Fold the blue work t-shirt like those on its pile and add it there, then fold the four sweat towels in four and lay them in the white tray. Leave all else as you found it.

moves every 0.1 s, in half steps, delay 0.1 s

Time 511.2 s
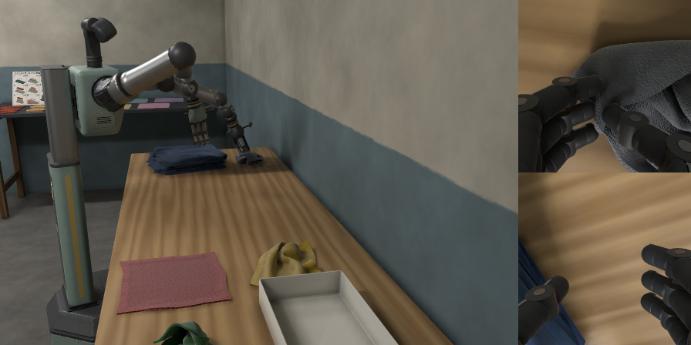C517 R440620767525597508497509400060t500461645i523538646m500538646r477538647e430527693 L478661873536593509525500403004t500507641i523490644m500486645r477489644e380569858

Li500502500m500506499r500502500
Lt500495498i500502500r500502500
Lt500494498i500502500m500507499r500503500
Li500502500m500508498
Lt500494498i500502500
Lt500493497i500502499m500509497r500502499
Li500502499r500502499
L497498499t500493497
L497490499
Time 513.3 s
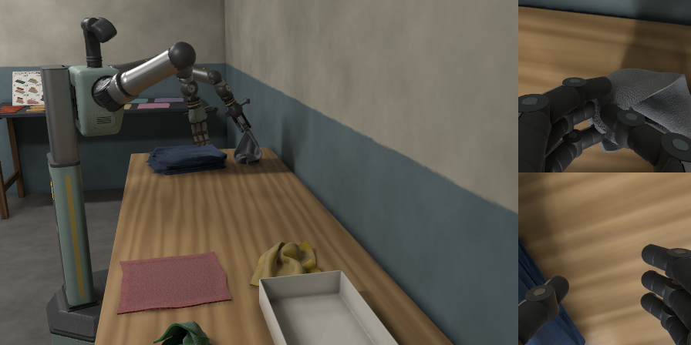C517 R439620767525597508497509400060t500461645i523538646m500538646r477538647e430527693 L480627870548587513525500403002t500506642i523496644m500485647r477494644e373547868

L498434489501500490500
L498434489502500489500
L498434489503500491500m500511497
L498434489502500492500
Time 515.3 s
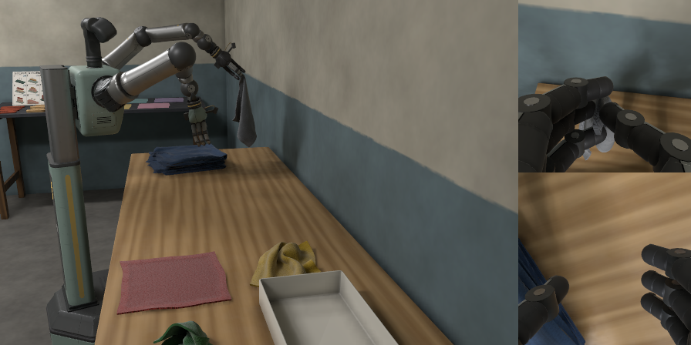C517 R440620767525597508497509400060t500461645i523538646m500538646r477538647e430527693 L473557859572567519526500403002t500505642i523497644m500486647r477496644e352514870

L440464481
L435470478
L434476476
L436484475498500501500e459480510
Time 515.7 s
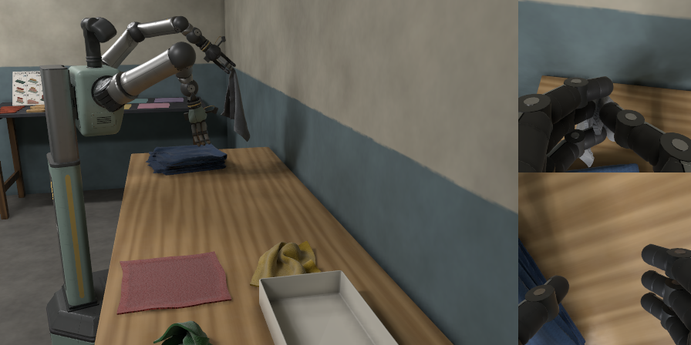C517 R439620767525597508497509400060t500461645i523538646m500538646r477538647e430527693 L460550854572567519526501403002t500505642i523497644m500486647r477496644e343508872

L440490474498500504500
L441494471499500506500
L441496471499500506500
L448496474
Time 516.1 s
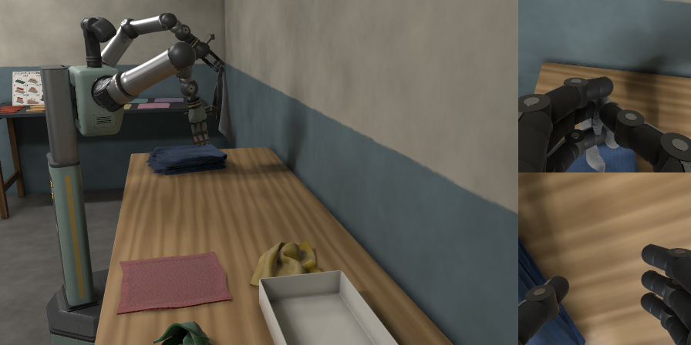C517 R439620767525597508497509400060t500461645i523538646m500538646r477538647e430527693 L447548848570569519526500403002t500505642i523497644m500486647r477496644e335505874

L457498478499500503500
L466498481499500503500
L477500486499500503500
L486500493499500503500
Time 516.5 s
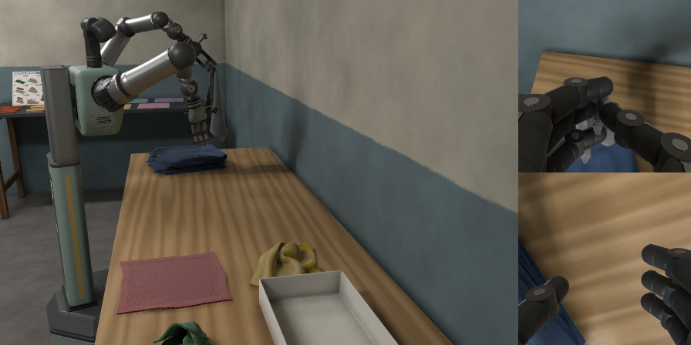C517 R439620767525597508497509400060t500461645i523538646m500538646r477538647e430527693 L438547844569570519526500403002t500505642i523497644m500486647r477496644e331503875

hold
hold
hold
hold
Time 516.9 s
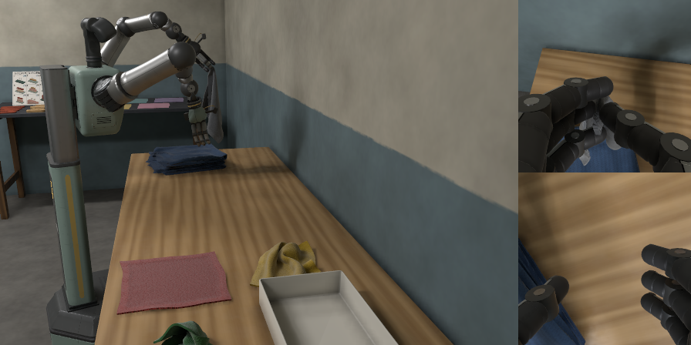C517 R439620767525597508497509400060t500461645i523538646m500538646r477538647e430527693 L437547843568571518526500403002t500505642i523497644m500486647r477496644e331503875

hold
hold
hold
hold
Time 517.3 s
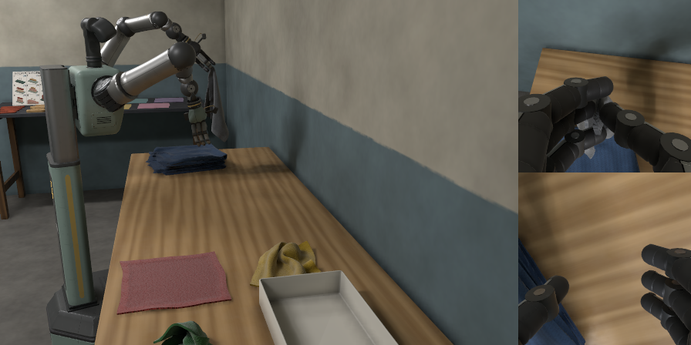C517 R439620767525597508497509400060t500461645i523538646m500538646r477538647e430527693 L438547843568571518526500403002t500505642i523497644m500486647r477496644e331503875

hold
hold
hold
hold
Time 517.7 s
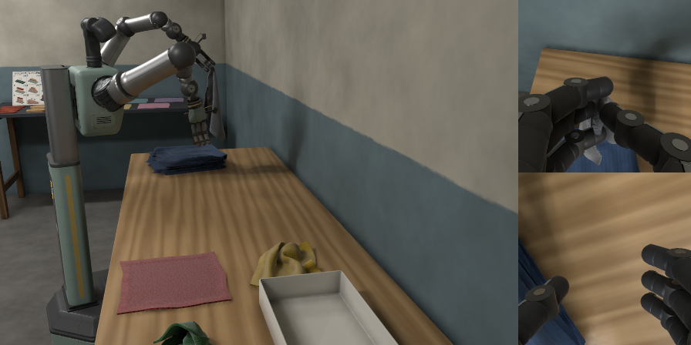C517 R439620767525597508497509400060t500461645i523538646m500538646r477538647e430527693 L438547843568571518526500403002t500505642i523497644m500486647r477496644e331503875

hold
hold
hold
hold
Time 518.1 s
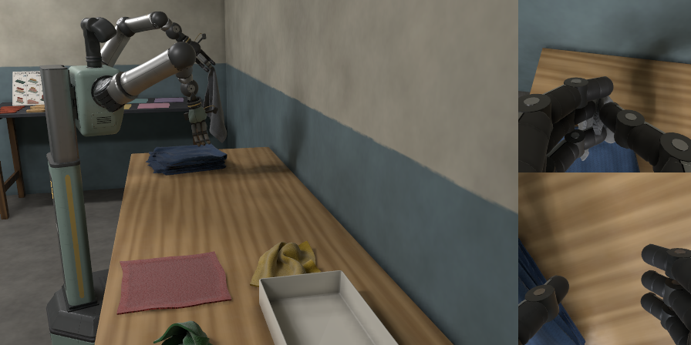C517 R439620767525597508497509400060t500461645i523538646m500538646r477538647e430527693 L438547843568571518526500403002t500505642i523497644m500486647r477496644e331503875

hold
hold
hold
hold
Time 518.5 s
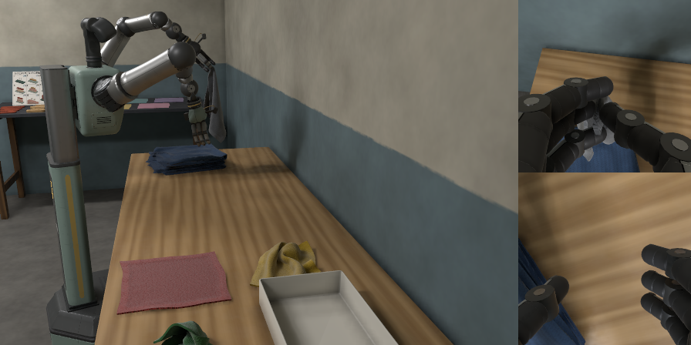C517 R439620767525597508497509400060t500461645i523538646m500538646r477538647e430527693 L438547843568571518526500403002t500505642i523497644m500486647r477496644e331503875

hold
hold
hold
hold
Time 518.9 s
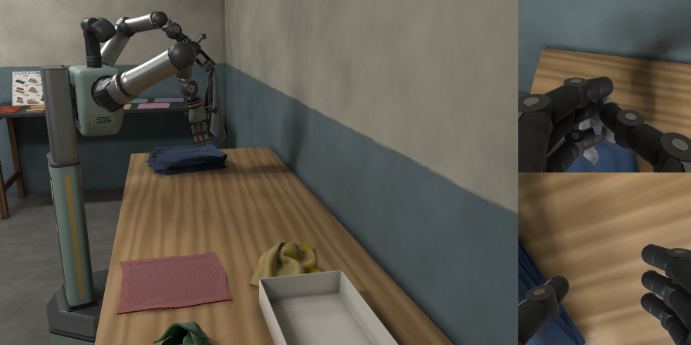C517 R439620767525597508497509400060t500461645i523538646m500538646r477538647e430527693 L438547843568571518526500403002t500505642i523497644m500486647r477496644e331503875

hold
hold
hold
hold
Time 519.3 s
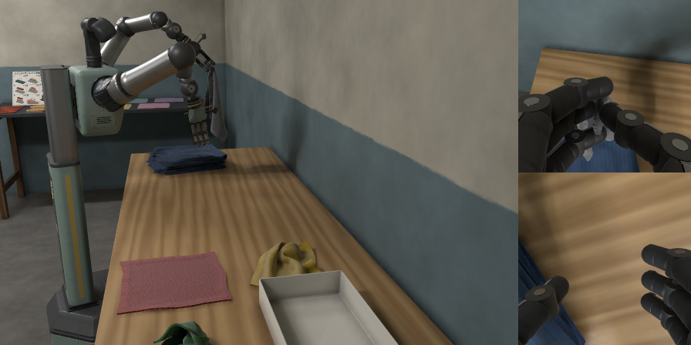C517 R439620767525597508497509400060t500461645i523538646m500538646r477538647e430527693 L438547843568571518526500403002t500505642i523497644m500486647r477496644e331503875

hold
hold
hold
hold
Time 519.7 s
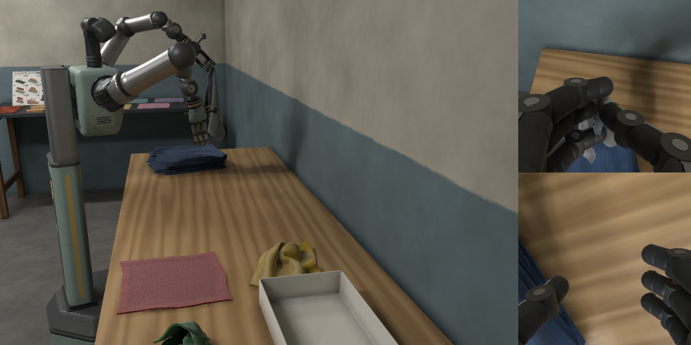C517 R439620767525597508497509400060t500461645i523538646m500538646r477538647e430527693 L438547843568571518526500403002t500505642i523497644m500486647r477496644e331503875

hold
hold
B500499500
B498496499
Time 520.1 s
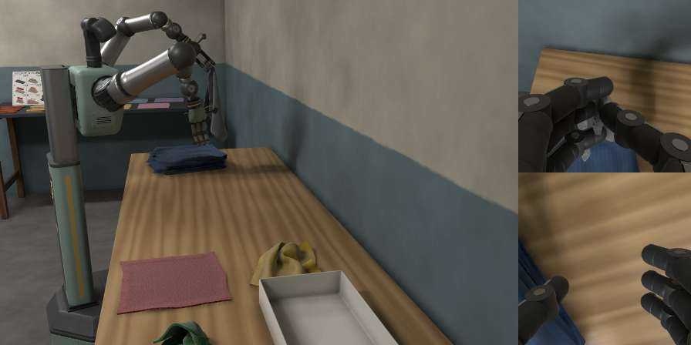C517 R439620767525597508497509400060t500461645i523538646m500538646r477538647e430527693 L438547843568571518526500403002t500505642i523497644m500486647r477496644e331503875

B495489497
B492482495
B490476493
B487470491
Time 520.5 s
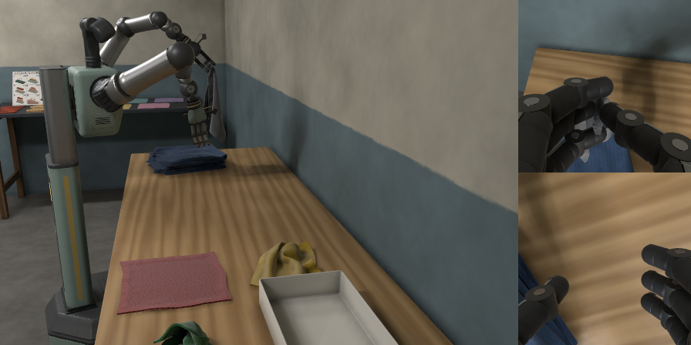C517 R440620760525597507496508400060t500461645i523538646m500538646r477538647e430527688 L439547836568571517525500403002t500505642i523497644m500486647r477496644e332503870

B484464490
B482459489
B480453487
B478449486
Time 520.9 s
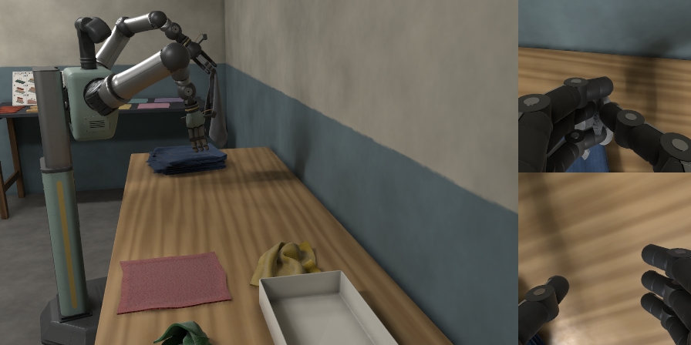C517 R441620738525597506493509401060t500461645i523538646m500538646r477538647e429527667 L442547814569571515522500402002t500505642i523497644m500486647r477496644e336503853

B476445485
B474442483
B473440482
B472437482
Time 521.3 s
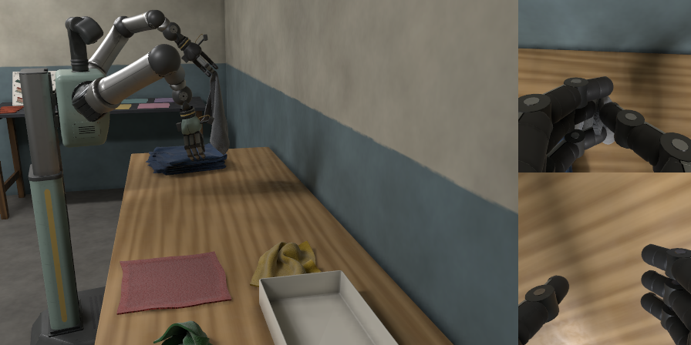C517 R442620705525597505488509401060t500461645i523538646m500538646r477538647e426527636 L447547781570571512517500401002t500505642i523497644m500486647r477496644e342503825

B471436482
B470435482
B471435481
B472435482
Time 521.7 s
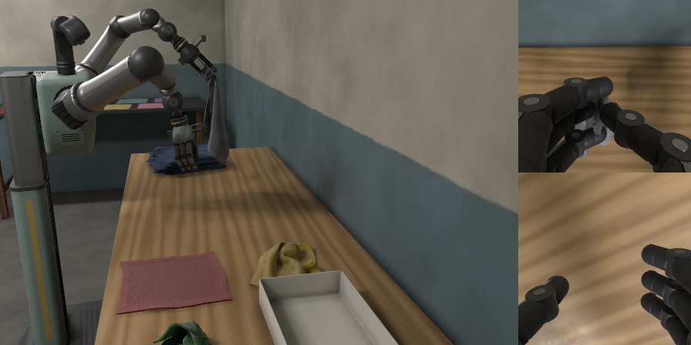C517 R440620666525597504482509402060t500461645i523538646m500538646r477538647e421527599 L449547742570571508511500401002t500505642i523497644m500486647r477496644e347502793

B472437482
B473439483
B474441483
B475445484
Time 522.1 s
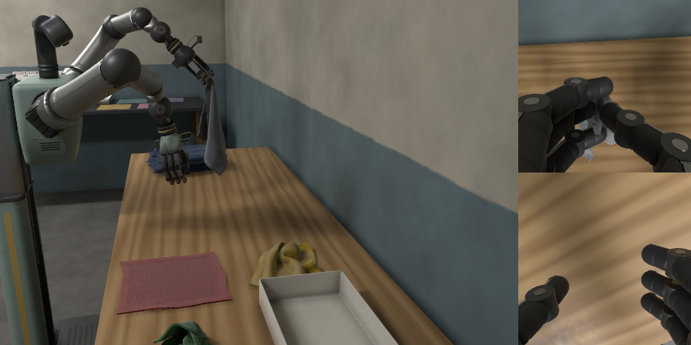C517 R436620629526597503477509403060t500461645i523538646m500538646r477538647e413527563 L450547704570571504506500400002t500505642i523497644m500486647r477496644e351503760

B477449485
B479452487
B482457488
B484463489
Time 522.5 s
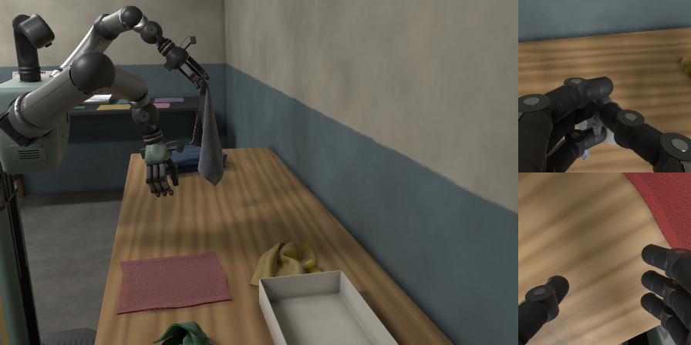C517 R432620600526597502473509404060t500461645i523538646m500538646r477538647e406527533 L449547674571571501502501400001t500505642i523497644m500486647r477496644e353502733

B486468491
B488474493
B491481495
B495488496
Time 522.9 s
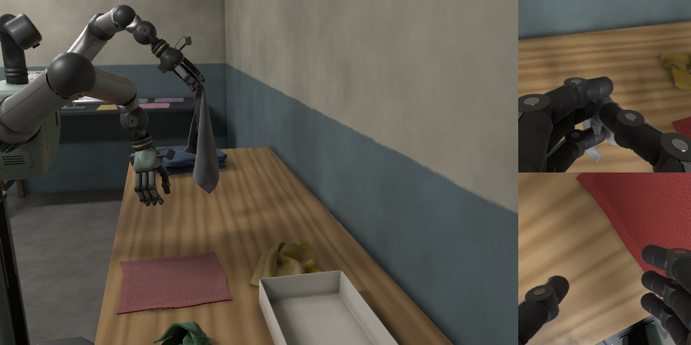C517 R429620582526597501470509405060t500461645i523538646m500538646r477538647e400527515 L447547656571571500499501400001t500505642i523497644m500486647r477496644e353503717

B498494498
hold
L498500504
hold
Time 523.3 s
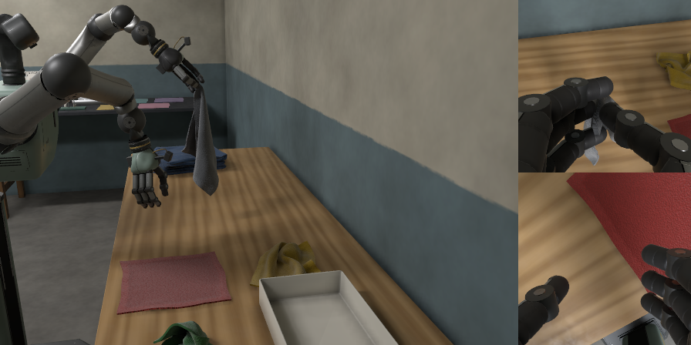C517 R428620579526597501470509405060t500461645i523538646m500538646r477538647e399527511 L448548653570571499498500400001t500505642i523497644m500486647r477496644e353503713

hold
hold
hold
hold
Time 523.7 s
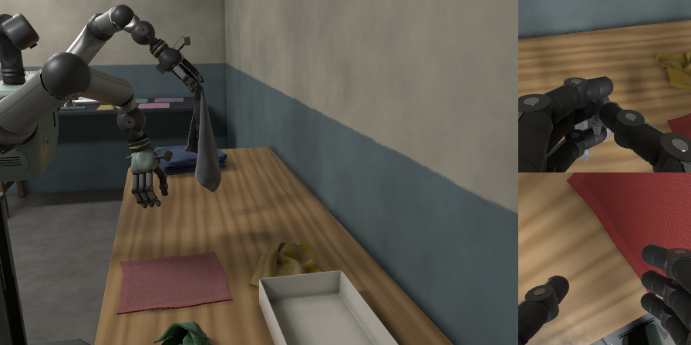C517 R428620579526597501470509405060t500461645i523538646m500538646r477538647e399527511 L447547653571571499498500400001t500505642i523497644m500486647r477496644e353502713

hold
hold
hold
hold
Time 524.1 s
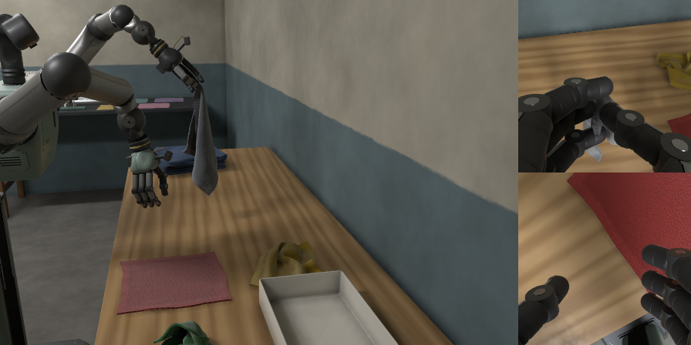C517 R428620579526597501470509405060t500461645i523538646m500538646r477538647e399527511 L447547653571571499498500400001t500505642i523497644m500486647r477496644e353503713

hold
hold
hold
hold
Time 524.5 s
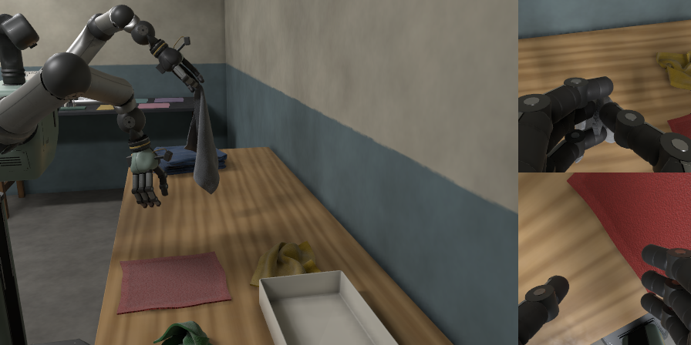C517 R428620579526597501470509405060t500461645i523538646m500538646r477538647e399527511 L447547653571571499498500400001t500505642i523497644m500486647r477496644e353503713

hold
hold
hold
hold
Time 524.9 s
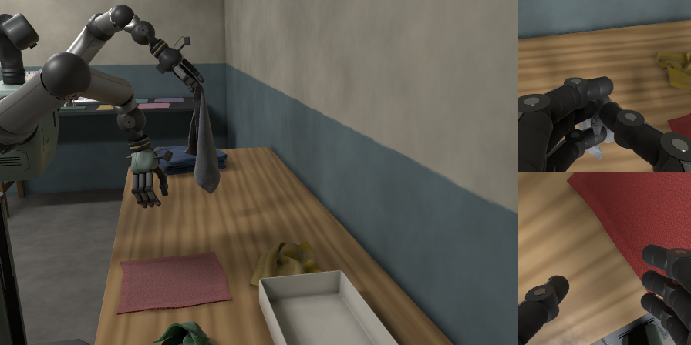C517 R428620579526597501470509405060t500461645i523538646m500538646r477538647e399527511 L447547653571571499498500400001t500505642i523497644m500486647r477496644e353503713

hold
hold
hold
hold
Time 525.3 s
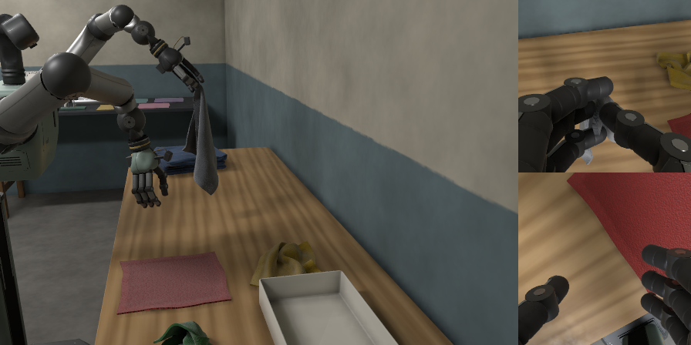C517 R428620579526597501470509405060t500461645i523538646m500538646r477538647e399527511 L447547653571571499498500400001t500505642i523497644m500486647r477496644e353503713

hold
hold
hold
hold
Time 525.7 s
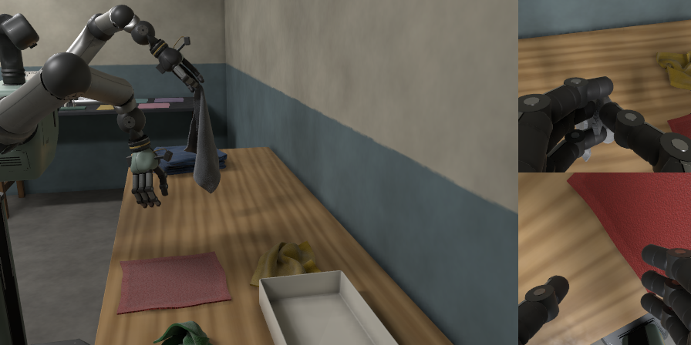C517 R428620579526597501470509405060t500461645i523538646m500538646r477538647e399527511 L447547653571571499498500400001t500505642i523497644m500486647r477496644e353503713

hold
hold
hold
hold
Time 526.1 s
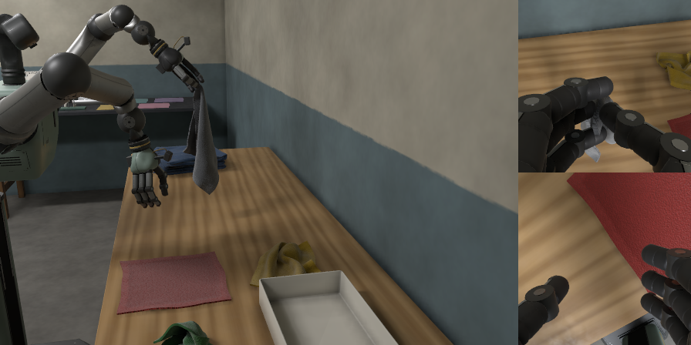C517 R428620579526597501470509405060t500461645i523538646m500538646r477538647e399527511 L447547653571571499498500400001t500505642i523497644m500486647r477496644e353503713

hold
hold
hold
hold
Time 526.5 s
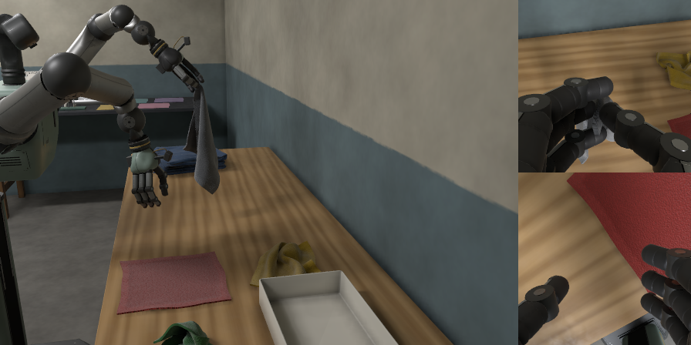C517 R428620579526597501470509405060t500461645i523538646m500538646r477538647e399527511 L447547653571571499498500400001t500505642i523497644m500486647r477496644e353503713

hold
hold
hold
hold
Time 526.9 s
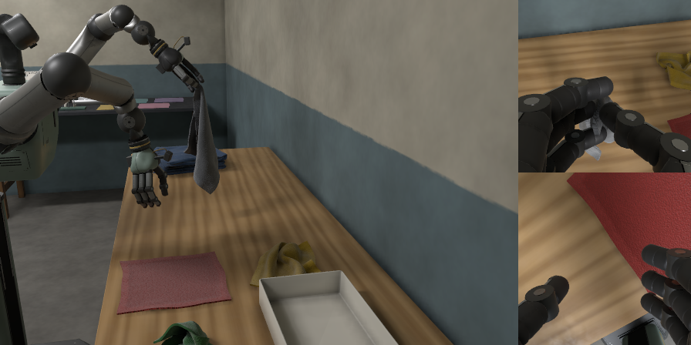C517 R428620579526597501470509405060t500461645i523538646m500538646r477538647e399527511 L447547653571571499498500400001t500505642i523497644m500486647r477496644e353503713

hold
hold
hold
hold
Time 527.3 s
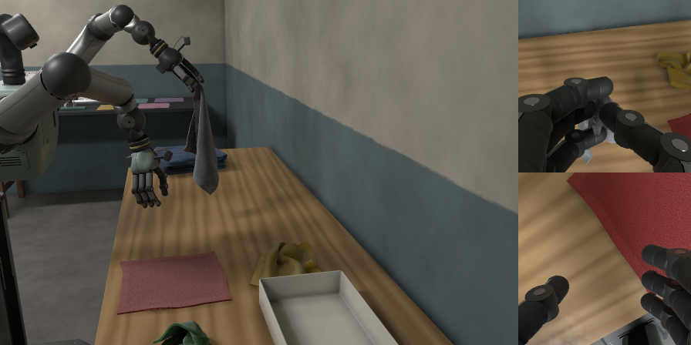C517 R428620579526597501470509405060t500461645i523538646m500538646r477538647e399527511 L447547653571571499498500400001t500505642i523497644m500486647r477496644e353503713

hold
hold
hold
hold
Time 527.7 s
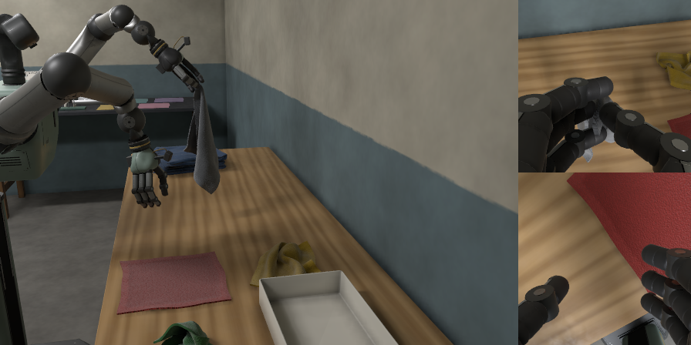C517 R428620579526597501470509405060t500461645i523538646m500538646r477538647e399527511 L447547653571571499498500400001t500505642i523497644m500486647r477496644e353503713

hold
hold
hold
hold
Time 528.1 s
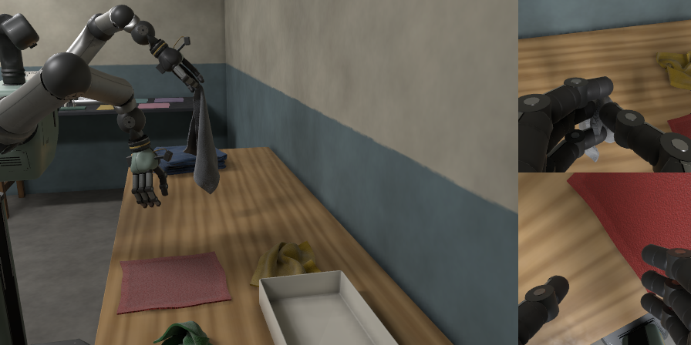C517 R428620579526597501470509405060t500461645i523538646m500538646r477538647e399527511 L447547653571571499498500400001t500505642i523497644m500486647r477496644e353503713

hold
hold
hold
hold
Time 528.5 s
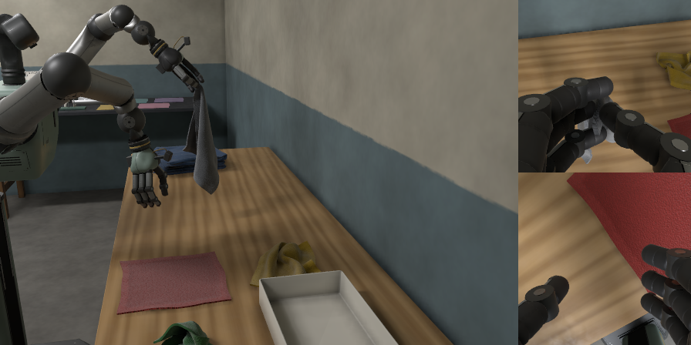C517 R428620579526597501470509405060t500461645i523538646m500538646r477538647e399527511 L447547653571571499498500400001t500505642i523497644m500486647r477496644e353503713

hold
hold
hold
hold
hold
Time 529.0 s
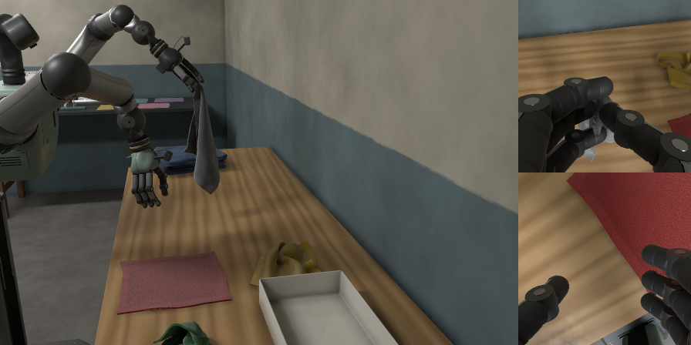C517 R428620579526597501470509405060t500461645i523538646m500538646r477538647e399527511 L447547653571571499498500400001t500505642i523497644m500486647r477496644e353503713

hold
hold
hold
hold
hold
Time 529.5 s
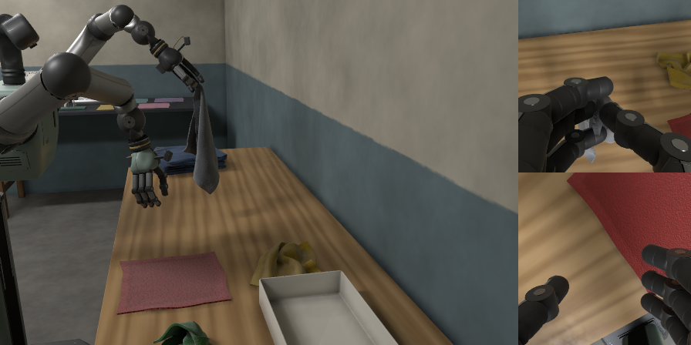C517 R428620579526597501470509405060t500461645i523538646m500538646r477538647e399527511 L447547653571571499498500400001t500505642i523497644m500486647r477496644e353503713

hold
hold
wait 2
R497498507501498497500t500503500i500497500m500497500r500497500 L499500498
R495498515500496496500t500505500i500495500m500495500r500495500 L502502499500498500500
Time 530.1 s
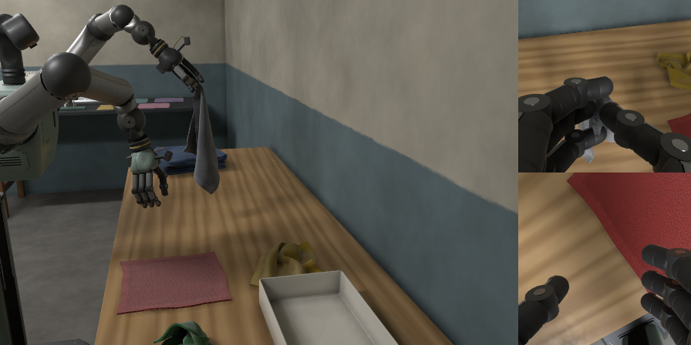C517 R428620579526597501470509405060t500461645i523538646m500538646r477538647e399527511 L447547653571571499498500400001t500505642i523497644m500486647r477496644e353503713

R495496525500494496500t500501500i500499500m500499500r500499500 L505504497
R496496534500494493500t500506499i500497500m500497500r500497500 L508506497500496500500e502492484
R495494544501492490500t500501500i500499500m500499500r500499500 L511508495500494500500e500486478
R494494549501490487500t500504500i500498500m500498500r500498500 L512508492499494498500e502488477
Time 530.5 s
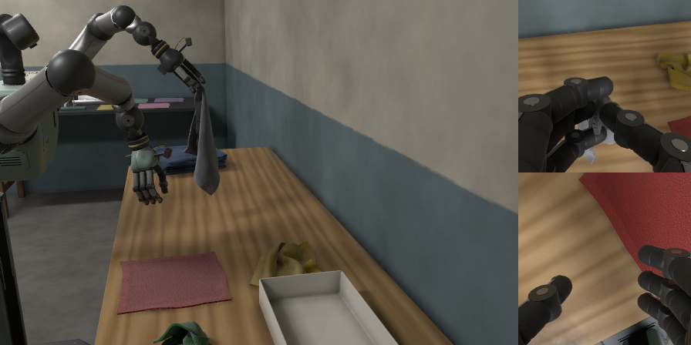C517 R428619584530596502474510404054t500464645i523535647m500535646r477535647e401526515 L449548653570571500500500400001t500505642i523497644m500486647r477496644e354502711

R495494551501488487500t500510498i500494499m500495499r500494499 L513510494499494498500
R498492552501488487500t500500501i500499500m500499500r500499500 L513510494500494500500
R499492550501488487500t500498500 L513508494500494500500
R501494549500488488500 L513508494502494499500
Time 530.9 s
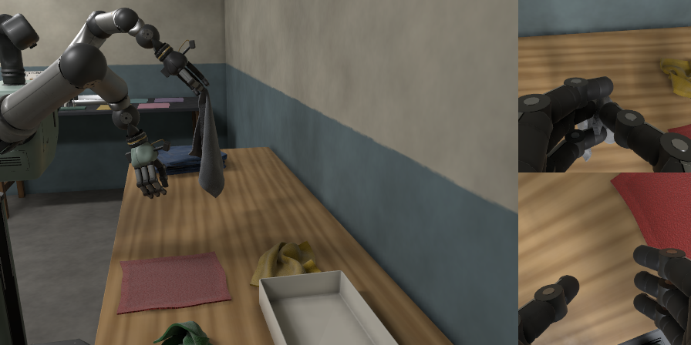C517 R428617596538592505483512402044t500470644i523531646m500532646r477531646e404522526 L452550651570571503505500400001t500505642i523497644m500486647r477496644e355500706

R501494549499490487500t500497500 L513510494502494499500
R503494548500490486500e507484555 L513510494500494500500
R504494550501488487500 L513508494499494498500
R505492549501488487500 L513508494499494498500
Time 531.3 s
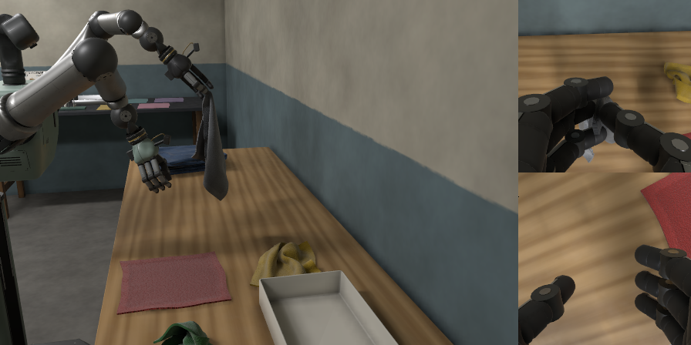C517 R428616607546588508492513401049t500466645i523533647m500533646r477533647e407520538 L456552650570571507509501400001t500505642i523497644m500486647r477496644e359500702

R506494546499490487500 L513510491500494500500
R508496545497492488500 L515508493500494500500
R510494548496492486500e490480566 L515508493
R510494548496492486500e479468571 L513508494500496500500
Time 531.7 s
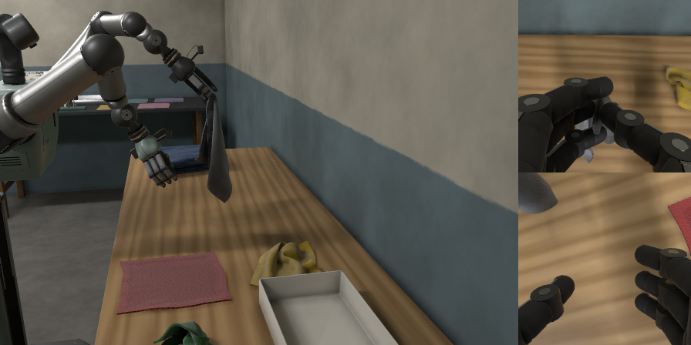C517 R430614617554584511501512401050t500466645i523533647m500533646r477533647e408518549 L459554649570571510514500401001t500505642i523497644m500486647r477496644e362501698

R510494548495492484500e484478567 L510508493500494500500
R512494547497492485500e491494560 L512508492499494498500
R515496545496492486500 L515510493501494497500
R518496546496492486500 L515510493502494499500
